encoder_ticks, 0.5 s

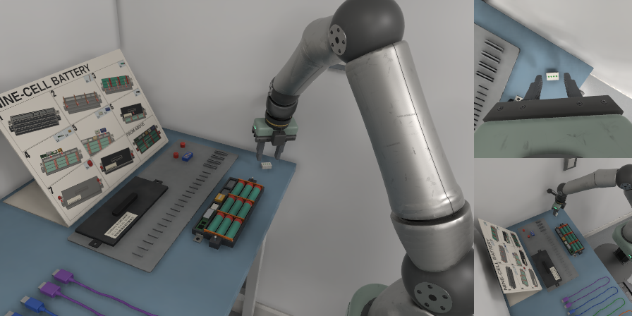R joints 21 31 -30 105 23 37 -7, 424 -388 842, 12 -17 -98, -83 -56 0, 44. Torso joints 412. Camera 229 458 1379, 27 -80 -54, -93 -37 8
2285,2405,1702,3244,2304,2472,1970,44,412

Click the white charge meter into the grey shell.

2286,2411,1705,3247,2309,2462,1970,44,412
